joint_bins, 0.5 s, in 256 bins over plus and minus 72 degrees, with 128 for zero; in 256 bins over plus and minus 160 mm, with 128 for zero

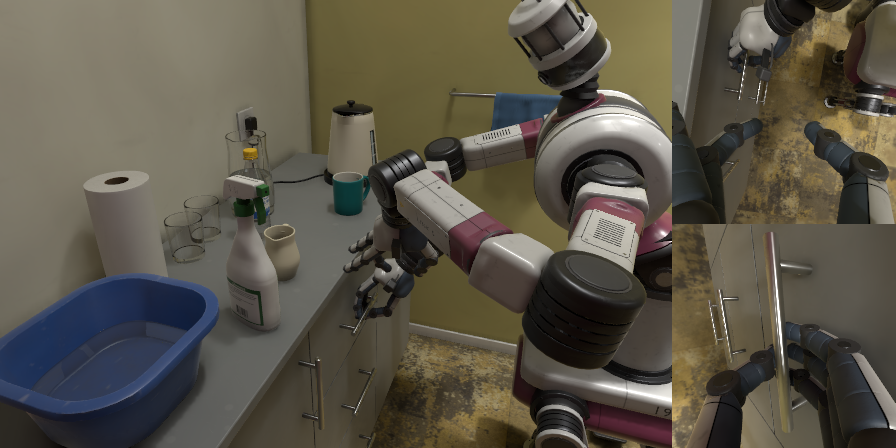R joints 107 -3 75 94 34 71 -73, 617 172 79, 56 26 -79, 82 -1 58, 0, tips 0 -8 145, 23 6 147, 0 9 148, -23 -4 142. L joints 124 86 100 128 -67 -80 48, 502 295 285, 5 -42 -91, -100 -10 -1, 41, tips 0 30 145, 23 -100 132, 0 -29 147, -23 -100 132. Torso joints 42. Camera 316 1086 758, 34 -84 -43, -93 -36 -2

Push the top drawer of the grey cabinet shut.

130 129 129 133 129 131 130 81 128 104 128 128 144 128 128 142 127 128 149 131 128 128 128 128 128 128 128 91 128 128 128 128 128 128 128 128 128 128 128 128 128
